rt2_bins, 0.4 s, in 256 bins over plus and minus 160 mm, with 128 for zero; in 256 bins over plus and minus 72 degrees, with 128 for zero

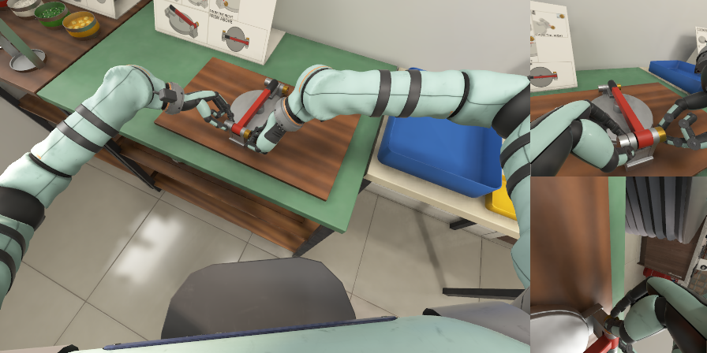R 470 -10 68, 63 46 -62, -77 50 -40, 0, tips 14 32 103, 14 50 105, 5 36 60. L 510 48 68, -45 -58 -68, -84 54 9, 6, tips 14 -27 103, 13 -54 105, 6 -36 58. Base. Head -5 54. Camera 153 -6 503, 43 -5 -90, -8 -100 1

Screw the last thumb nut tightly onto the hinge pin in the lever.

0 129 127 128 155 169 133 255 129 129 127 129 125 125 128 128 126 128 128 128 128 128 128 255 126 138 133 126 119 134 128 128 126 128 128 128 128 128
